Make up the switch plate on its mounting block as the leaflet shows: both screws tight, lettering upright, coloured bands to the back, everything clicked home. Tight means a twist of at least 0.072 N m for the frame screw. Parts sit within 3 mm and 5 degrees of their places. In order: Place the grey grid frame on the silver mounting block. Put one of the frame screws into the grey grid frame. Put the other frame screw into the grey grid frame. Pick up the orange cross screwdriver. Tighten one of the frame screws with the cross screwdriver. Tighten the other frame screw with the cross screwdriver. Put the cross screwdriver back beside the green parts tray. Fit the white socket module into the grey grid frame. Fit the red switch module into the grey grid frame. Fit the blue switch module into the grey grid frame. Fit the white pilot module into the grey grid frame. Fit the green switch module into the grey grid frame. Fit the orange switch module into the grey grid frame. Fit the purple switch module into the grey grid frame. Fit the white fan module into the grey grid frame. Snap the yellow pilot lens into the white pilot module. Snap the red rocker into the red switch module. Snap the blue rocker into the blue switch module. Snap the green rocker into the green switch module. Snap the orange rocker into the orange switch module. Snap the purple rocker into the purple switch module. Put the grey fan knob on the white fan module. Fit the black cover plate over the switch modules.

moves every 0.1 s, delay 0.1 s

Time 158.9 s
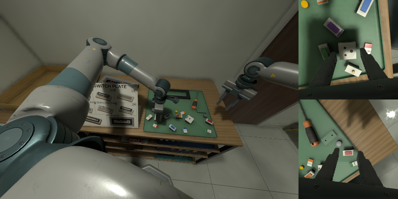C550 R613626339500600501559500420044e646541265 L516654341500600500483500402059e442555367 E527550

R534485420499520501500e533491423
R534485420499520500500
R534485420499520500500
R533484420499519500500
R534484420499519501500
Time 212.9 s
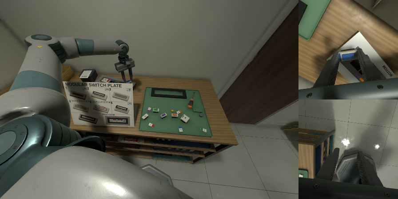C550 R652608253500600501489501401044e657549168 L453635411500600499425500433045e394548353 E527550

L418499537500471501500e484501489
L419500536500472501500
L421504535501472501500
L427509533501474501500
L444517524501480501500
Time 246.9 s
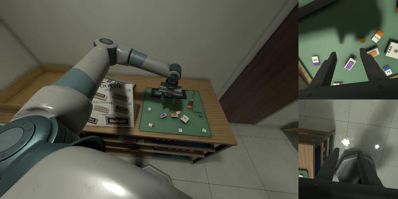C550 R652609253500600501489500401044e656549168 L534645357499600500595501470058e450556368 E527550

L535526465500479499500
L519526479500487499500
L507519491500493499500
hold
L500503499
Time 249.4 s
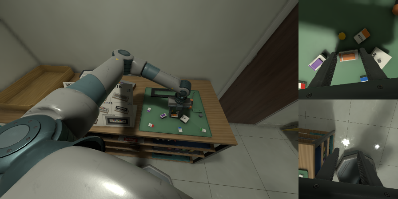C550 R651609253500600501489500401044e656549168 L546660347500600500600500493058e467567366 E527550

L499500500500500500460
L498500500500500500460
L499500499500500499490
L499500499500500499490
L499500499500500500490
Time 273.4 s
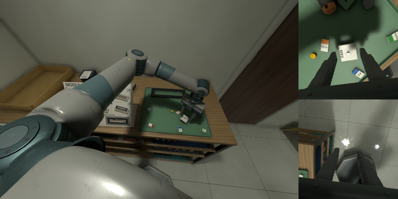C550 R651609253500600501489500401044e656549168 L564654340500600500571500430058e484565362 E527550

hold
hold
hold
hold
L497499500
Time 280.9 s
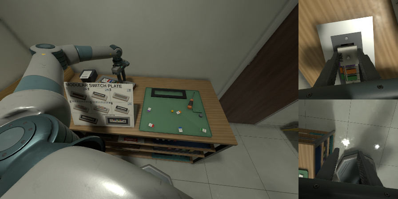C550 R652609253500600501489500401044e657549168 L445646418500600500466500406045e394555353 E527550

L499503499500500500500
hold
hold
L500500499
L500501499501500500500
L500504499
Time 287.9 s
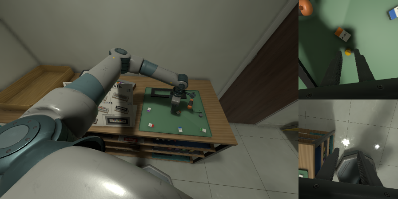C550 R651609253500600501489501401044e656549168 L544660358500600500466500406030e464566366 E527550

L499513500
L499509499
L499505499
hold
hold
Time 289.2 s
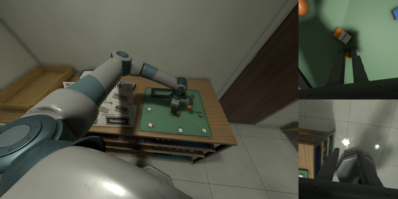C550 R651609253500600501489500401044e656549168 L544664358499600500466500406016e464569366 E527550

L498474500
L494453502
L487439506
L471436515
L454443524e450462506
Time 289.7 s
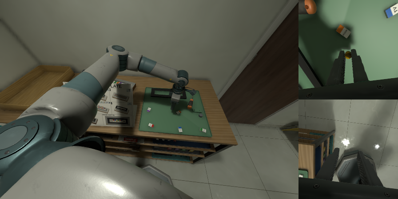C550 R651609253500600501489500401044e656549168 L542651359500600501466501406016e461562367 E527550

Re501499502 L437461533
L427478539
L421490542
L420497542
L419499543
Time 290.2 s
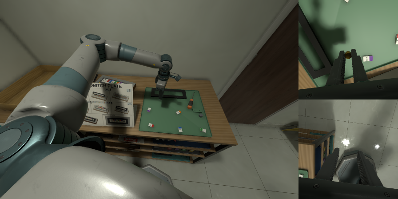C550 R652609253500600501489500401044e656549168 L515638374500600500466500406016e433551367 E527550

L420499543
L419499543
L419499543
L419499543
L419500544e452498479
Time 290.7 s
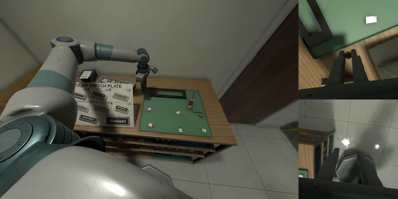C550 R652609253500600501489501401044e656549167 L485638391500600500466500406016e408552360 E527550

L419500544
L419499543
L420499543
L420499543
L420499543
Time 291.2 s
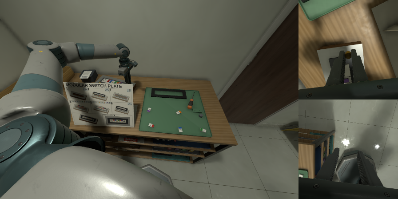C550 R652609253500600501489501401044e657549168 L457638407500600500466500406016e395552353 E527550

L419500543e484501489
L421500542e491501494
L425502540e498502499
L439506532
L456511523
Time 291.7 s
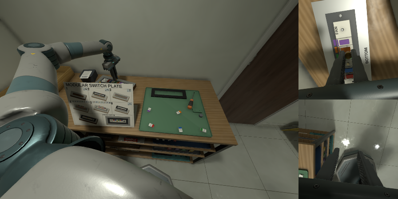C550 R652609253500600501489501401044e657549168 L425639424500600499466500406016e389553349 E527550

L475514513
L488514506
L496514502
L499513500
hold
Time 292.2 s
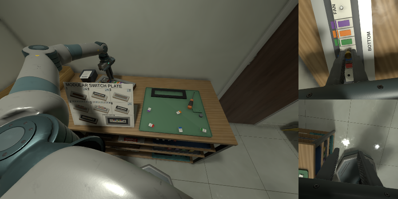C550 R652609253500600501489500401044e657549168 L418645428500600500466500406016e390556350 E527550

L500505499
hold
hold
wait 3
L501499498
hold
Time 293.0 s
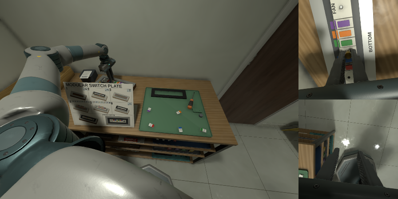C550 R652609253500600500489500401044e657549168 L418646428500600500466500406016e390556350 E527550

hold
hold
L500501499
L500504499500500499500
L500506499
L500507499
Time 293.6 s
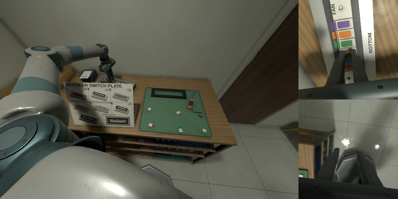C550 R652609253500600500489500401044e657549168 L419647427500600500466500406016e390556350 E527550

L500508499
L500509499
L500510499
L500509499
L500509499
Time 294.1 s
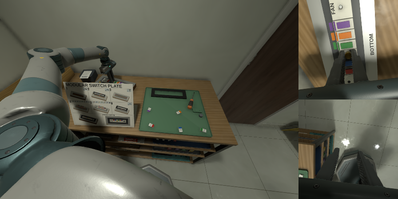C550 R652609253500600501489500401044e657549168 L419651427500600500466500406016e391558350 E527550

L500511499
L499512499
L500510499
L500504499
L500498499
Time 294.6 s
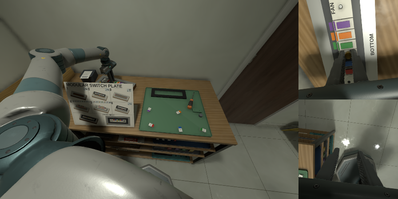C550 R652609253500600501489501401044e657549169 L419651429500600501466501406016e392559352 E527550

L500497499
hold
hold
hold
hold
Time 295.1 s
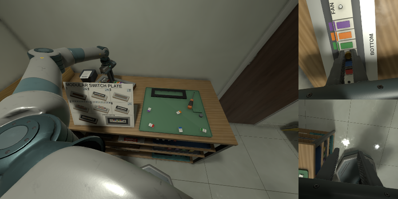C550 R652609253500600500489500401044e657549168 L419651427500600500466500406016e391558350 E527550

hold
L500499499500500500500
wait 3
L500499499500500500510
hold
L500498499
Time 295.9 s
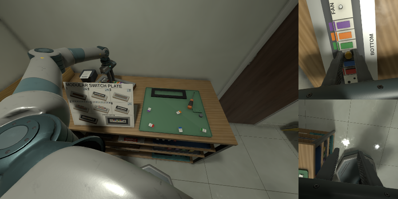C550 R652609253500600500489500401044e657549168 L419651427500600500466500406026e391558351 E527550

L499490499
L501478498500499500500
L512468493501495500500
L528462485500490500500
L547468476500484500500
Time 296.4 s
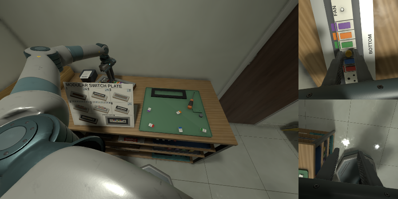C550 R652609253500600500489500401044e657549167 L422643426500600500470500405026e389555349 E527550

L562477469500480500522
L572488465500478500500
L576494463500478500500e516494511
L577497462500477499500
L577498462500477499500
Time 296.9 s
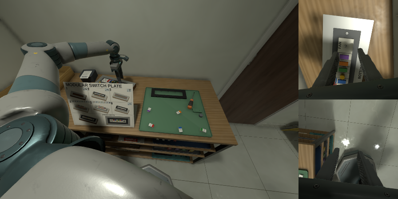C550 R652609253500600500489500401044e657549168 L448637414499600501497501400048e392552352 E527550

L577499461499477499500
L577499461499477499500
L577500460499477499500
L576500459500476500500e543498520
L571500453500476500500
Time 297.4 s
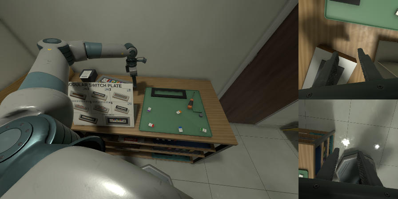C550 R652608253500600500489500401044e657549168 L475637401500600500525500403048e402552357 E527550

L565499446500477500500
L554499437500477499500
L544499429500477499500
L530499422500477499500
L519499417499476499500e514502504
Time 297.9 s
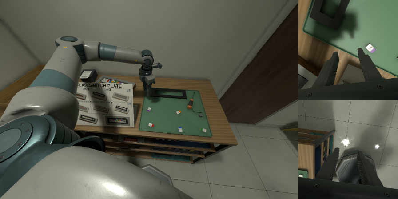C550 R652609253500600500489500401044e656549167 L498637379499600501553501415048e416552363 E527550

L511499415499476499500e512503503
Re501498502 L507500414499476500500e515504504
L505507415499477500500e521509506
Re501503502 L504516418499477500500e528519506
L503532430499477500500e528530505
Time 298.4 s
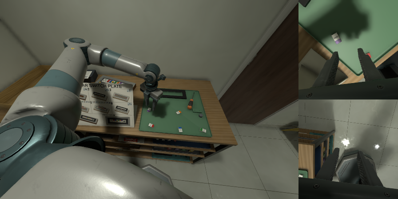C550 R652609253500600500489500401044e656549168 L504639344500600501578501438048e424554365 E527550

L502546445499478500500
L501552464499482499500
L500547480499488499500
L499532491500493499500
hold
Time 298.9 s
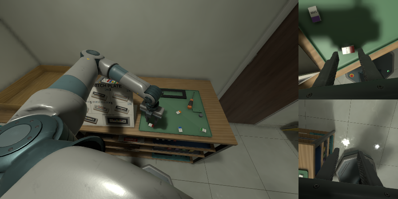C550 R652609253500600501489500401044e656549168 L505655329500600500590500456048e430567365 E527550

hold
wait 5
L498500500
hold
hold
L498505500
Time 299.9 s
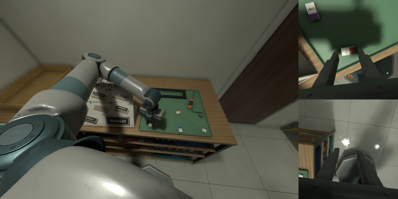C550 R652609253500600501489500401044e656549168 L504658329500600501591500458048e430571365 E527550

L498510500
L498515500
L499516500
L499513500e502506499
L499509500
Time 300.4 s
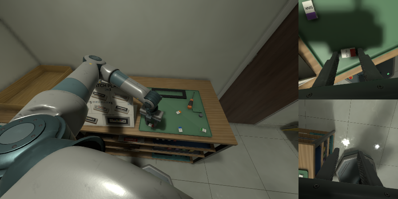C550 R652609253500600501489500401044e656549168 L504662329500600500591500458048e430573364 E527550

L499505500500500500500
hold
hold
hold
L499499499500500500460
L499499499500500500460
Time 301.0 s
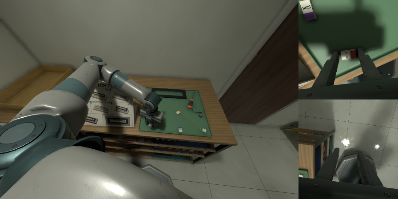C550 R652609253500600501489500401044e656549168 L504664329500600500591501458048e430574364 E527550

L499499499500500500460
L499499500500500500490
L499500500500500500490
L499500500500500500490
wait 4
L499489499
L499476500500499499500
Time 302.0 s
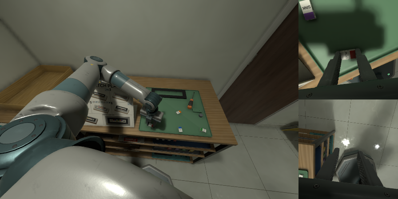C550 R652609253500600501489500401044e656549168 L504664329499600500591501458035e431574364 E527550

L499456502500494499500e495473504
L498440507500489500500e492463505
L497433521500483500500e487456503
L496435537500480501500e479457501
L495450555499478500500e474463497
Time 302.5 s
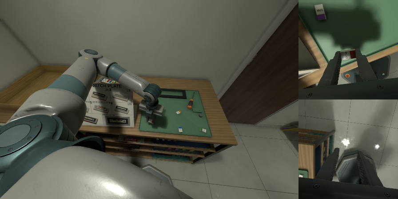C550 R652609253500600501489500401044e656549168 L504646333500600501595500469035e426561365 E527550

L493466570499477500500
L493482579500476500500
L492491584501476500500
L490496585501476500500
L485498585501476500500
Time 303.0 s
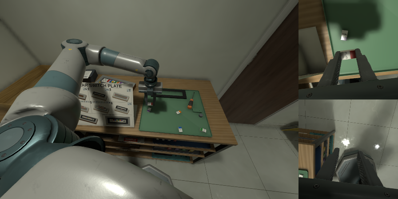C550 R652609253500600501489500401044e656549168 L502635360499600499600501500035e418554364 E527550

L475499582501476500500e487497496
L464500578502476500500
L450500569502476500500
L439500561501476500500
L430500551501476500500
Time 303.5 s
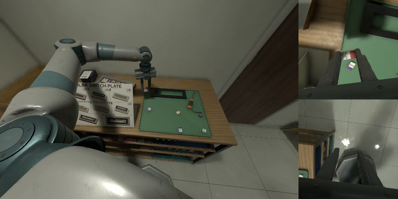C550 R652609253500600501489501401044e656549167 L490635390500600499595501532035e410554361 E527550

L424500543501476500500
L421500538501476500500e462498482
L420499536501477501500
L420499536500477501500
L420499536500477501500
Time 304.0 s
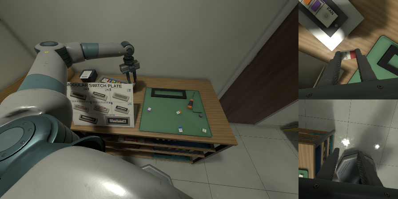C550 R652609253500600501489501401044e657549167 L465635406500600499582500557035e398554355 E527550

L420500536500476500500
L420500535501476500500
L420500535501476501500
L421500535501476501500
L423504534501477501500e500502500
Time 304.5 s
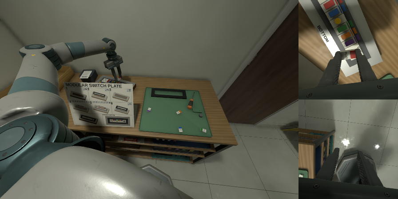C550 R652609253500600501489500401044e657549167 L434635420501600499560500580035e389554349 E527550

L429510531501478501500e506504504
L445517524501483501500
L464521516501488501500
L481521508
L493518503
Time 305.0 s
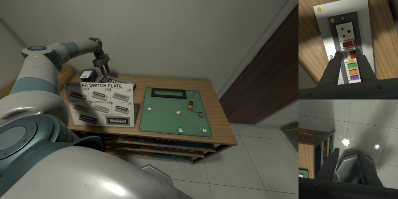C550 R652609253500600501489500401044e657549167 L409640431500600499536501593035e390556350 E527550

L498516500
L500513499
L500510498
hold
L500501499
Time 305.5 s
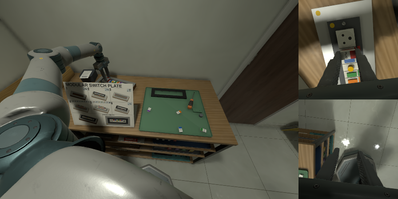C550 R652609253500600501489500401044e657549168 L407646432500600500534500594035e391559350 E527550

hold
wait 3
L501498498
hold
hold
hold
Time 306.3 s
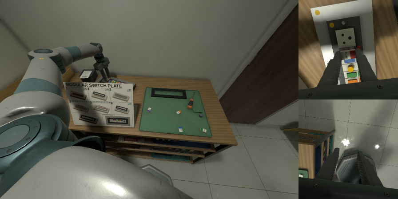C550 R652609253500600500489500401044e657549168 L408647432500600500534500594035e391559350 E527550

hold
L500503499500499500500
L500507499
L500509499
L500509499
L500510498
L500512498
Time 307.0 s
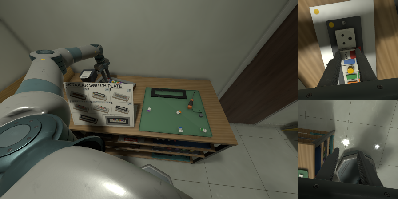C550 R652609253500600500489500401044e657549167 L408649432500600500533500594035e392560351 E527550

L500513499501500500500
L500514499
hold
L499513499
L499506499
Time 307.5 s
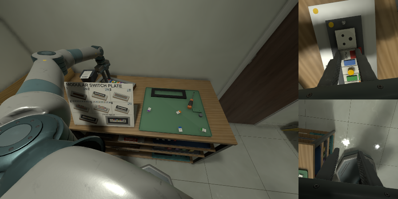C550 R652609253500600501489501401044e656549169 L407651433500600501533499594035e392562352 E527550

L500499499
L500497499
hold
L500497499
hold
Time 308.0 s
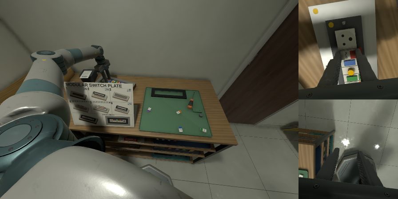C550 R652609253500600500489500401044e657549168 L408651431500600500533500594035e392561350 E527550

hold
hold
L500497499500500500510
L500497499500500500509
hold
hold
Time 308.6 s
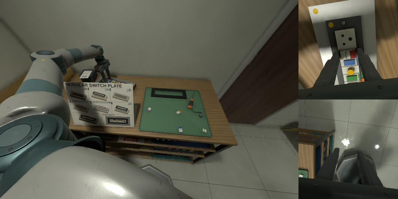C550 R652609253500600501489500401044e657549167 L408650431500600500533500594044e392561350 E527550

L500494499
L500483499500502500500
L511475494500510500500
L531473484500523500500
L552479474500537500500
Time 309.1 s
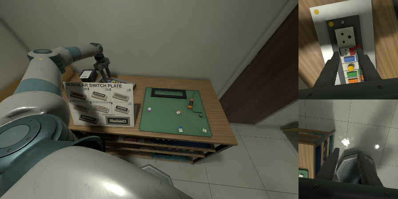C550 R652609253500600500489500401044e657549167 L409646431500600500538500593044e391559350 E527550

L568486467500547500500
L576493463500553499485e502494502
L580497462500556499500e509495507
L581498462500557499500
L581500461499558500500
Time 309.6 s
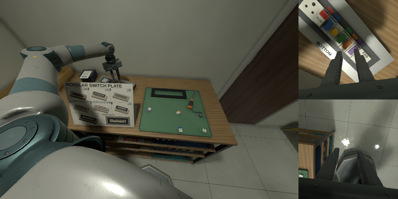C550 R652608253500600500489500401044e657549168 L439641418500600501589500545029e390555350 E527550

L581499461499558500500
L581499460499558500500
L581499460499557499500
L581499460499557499500e541500521
L580499459499557499500
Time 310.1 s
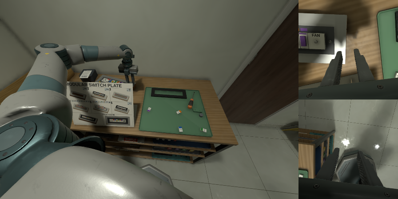C550 R652608253500600500489500401044e657549168 L467641404499600500597501477029e398555355 E527550

L579499458500557499500
L577500454500557499500
L574500449500557499500
L569499443499557500500
L564499438499557500500e553499514
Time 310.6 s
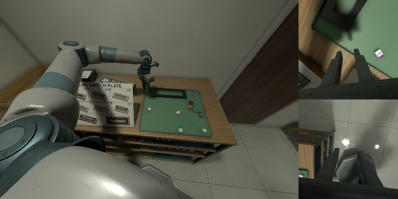C550 R652608253500600500489500401044e656549168 L497641388500600500554500416029e415556362 E527550

L560499434499557500500
L557499432500557499500
L555499430500557499500
L554499429500557499500
L553499428499557500500
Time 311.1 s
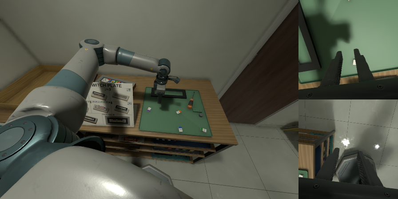C550 R652608253500600500489500401044e656549168 L521641362500600501480500402029e435556367 E527550

L553499428499557500500e570501500
L553501428499558500500e574502496
L553504428499558500500e576502492
L549515433499557500500e573510488
L543531441500555499500e567521484
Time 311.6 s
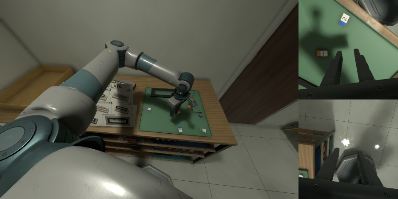C550 R652609253500600500489500401044e656549168 L542643335499600500417499445029e462558367 E527550

L532542456500547499500e553525484
L519544472500535499500e532527488
L509534486499522499500
L502520495
L499509498
